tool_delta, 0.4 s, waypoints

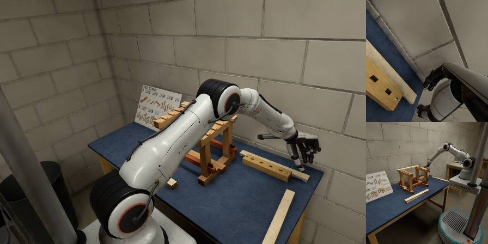R 497 715 814, 30 91 -29, 69 1 73, 55, tips 22 28 177, 33 103 178, 9 104 178, -14 57 94, -30 55 84. Base. Camera 804, -5 47 88, 100 10 0

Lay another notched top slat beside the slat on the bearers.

R507501518499499500496t500502500i500500499m500499500r500500501l500500500 B500500500
